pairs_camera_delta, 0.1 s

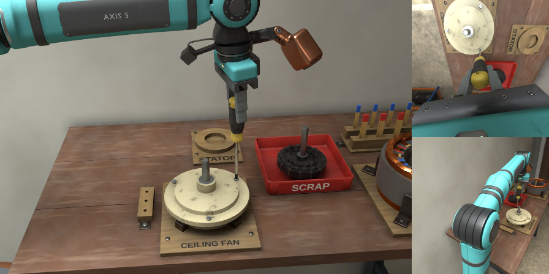R 64 -51 845, 9 83 55, -30 -50 81, 31. Camera 639, -3 -84 -53

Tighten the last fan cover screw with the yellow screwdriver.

position x=-4 y=-16 z=-4 rotation rx=-0.2 ry=-4.7 rz=-2.9 grip=-9
